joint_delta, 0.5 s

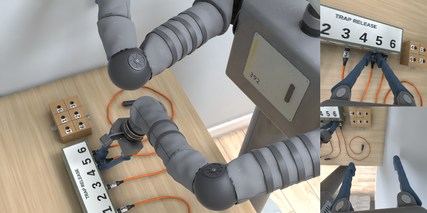R joints 90 -15 63 133 17 141 5, 269 -454 1100, 0 0 -100, 0 -100 0, 124. L joints 83 -11 -114 90 -153 77 -93, 464 -213 811, 47 -21 -86, -18 -97 14, 12. Camera 798 433 2083, -37 -46 -81, -82 57 5

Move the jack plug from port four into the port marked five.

L511505504519500510507513
